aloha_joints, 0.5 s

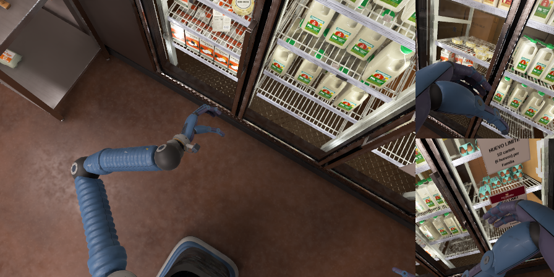R joints 38 45 24 115 75 -89 63, 638 -494 1159, 33 82 -47, 93 -38 0, 116, tips 15 -27 139, 23 111 142, 6 111 142, -11 112 137. L joints 56 53 -22 131 39 -82 111, 700 266 1145, 61 -63 -48, -74 -67 -6, 63, tips 15 -2 143, 23 -80 142, 6 -80 142, -10 -81 137. Torso joints 271. Camera 380 122 2298, 21 13 -97, 52 -85 0
[0.981, 0.931, -0.388, 2.288, 0.682, -1.424, 1.932, 0.54, 0.015, -0.002, 0.143, 0.023, -0.080, 0.142, 0.006, -0.080, 0.142, -0.010, -0.081, 0.137, 0.671, 0.782, 0.416, 2.006, 1.304, -1.561, 1.107, 1.00, 0.015, -0.027, 0.139, 0.023, 0.111, 0.142, 0.006, 0.111, 0.142, -0.011, 0.112, 0.137, 0.271]

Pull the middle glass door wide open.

[1.112, 0.699, -0.580, 2.177, 0.510, -1.448, 1.928, 0.54, 0.015, -0.002, 0.143, 0.023, -0.080, 0.142, 0.006, -0.079, 0.142, -0.010, -0.081, 0.137, 0.669, 0.781, 0.418, 2.007, 1.304, -1.561, 1.107, 1.00, 0.015, -0.027, 0.139, 0.023, 0.111, 0.142, 0.006, 0.111, 0.142, -0.011, 0.111, 0.137, 0.271]
